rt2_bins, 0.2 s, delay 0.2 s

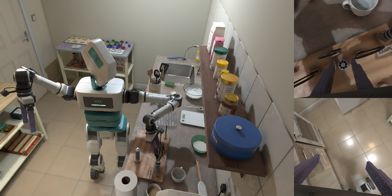R 487 -280 409, 34 0 -94, -66 -71 -25, 128. L 347 427 77, 13 27 -95, 91 -42 0, 43. Base. Camera 1213 342 1193, -79 0 -61, -3 100 4

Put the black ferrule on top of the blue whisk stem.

0 128 128 128 128 128 128 0 128 128 126 128 128 128 170 128 128 128
